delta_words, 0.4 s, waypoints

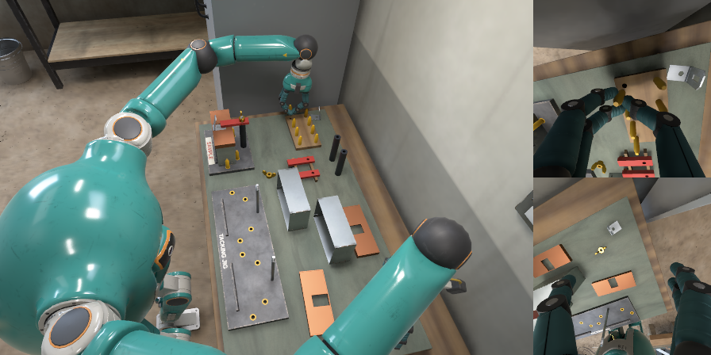R 241 656 218, 0 100 0, -17 0 -99, 126, tips 0 -75 146, 12 74 147, -12 74 147. L 94 784 903, -10 100 0, 99 10 -8, 0, tips 0 8 145, 12 -13 147, -12 -2 143. Base. Camera 854, 1 79 61, 100 -1 0

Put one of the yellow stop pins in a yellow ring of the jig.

R right 0 L left 30 up 34 near 67 cw 18t500490495i500512496m500502499 B500500500
